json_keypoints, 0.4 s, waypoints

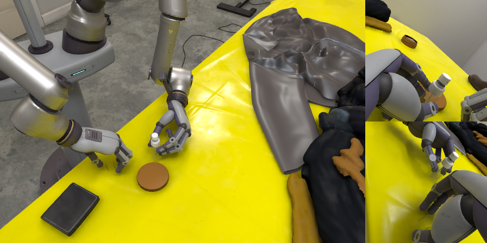R 560 25 21, 0 0 -100, 37 93 0, 36, tips 17 26 137, 25 76 138, 6 80 138, -14 74 134. L 596 155 42, 25 -91 -33, -97 -23 -10, 20, tips 17 -35 136, 24 -72 138, 6 -70 137, -11 -28 70. Camera 1065 -52 684, -58 36 -73, 52 85 0
{"right": {"points": [560.4, 25.7, 141.0, 550.0, -0.6, 21.1, 570.8, 51.5, 21.0], "thumb": [16.9, 25.7, 136.8], "index": [24.7, 76.3, 137.7], "middle": [5.5, 80.3, 137.8], "ring": [-13.9, 74.3, 134.4]}, "left": {"points": [565.5, 264.8, 81.1, 576.4, 150.8, 40.1, 614.6, 159.9, 43.9], "thumb": [17.4, -35.0, 136.4], "index": [24.3, -71.5, 137.7], "middle": [5.5, -70.4, 137.2], "ring": [-11.0, -28.0, 70.5]}}

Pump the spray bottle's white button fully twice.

{"right": {"points": [560.7, 26.2, 150.8, 546.3, -10.3, 30.9, 575.1, 62.0, 30.7], "thumb": [16.8, 14.3, 136.7], "index": [25.7, 88.6, 137.7], "middle": [5.5, 88.9, 137.9], "ring": [-15.1, 89.4, 133.4]}, "left": {"points": [565.2, 264.5, 79.7, 583.3, 152.3, 39.2, 607.0, 157.9, 41.5], "thumb": [19.6, -74.9, 116.4], "index": [22.3, -47.6, 128.7], "middle": [5.5, -50.3, 127.6], "ring": [-10.9, -28.2, 70.2]}}
